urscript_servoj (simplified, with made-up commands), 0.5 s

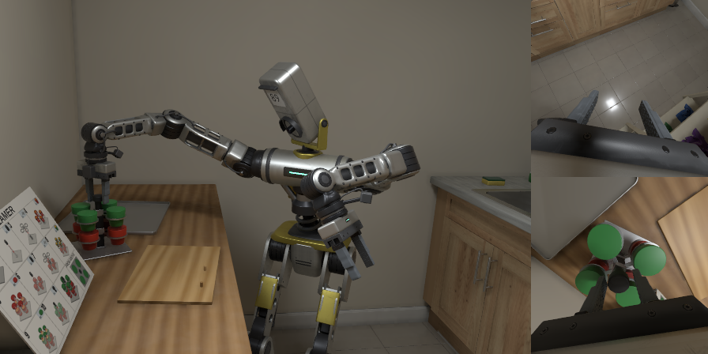R joints -36 124 18 60 -55 87 162, 439 -558 170, 0 0 -100, -4 100 0, 46. L joints 116 25 -119 68 -94 99 114, 572 298 178, 11 58 -81, 98 -19 0, 72. Torso joints 363. Base. Camera 1516 439 607, -90 -36 -24, -38 92 4
right: servoj([-0.6238, 2.1667, 0.3228, 1.0387, -0.9680, 1.5116, 2.8274])
right: rq_move(148)
left: servoj([2.0225, 0.4299, -2.0817, 1.1817, -1.6458, 1.7241, 1.9821])
left: rq_move(89)
set_torso([0.363])
set_base([0.000, 0.000, 0.0000])

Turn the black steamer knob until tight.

right: servoj([-0.6376, 2.1477, 0.3803, 1.0291, -1.0075, 1.5410, 2.2246])
set_base([0.000, 0.000, -0.0004])
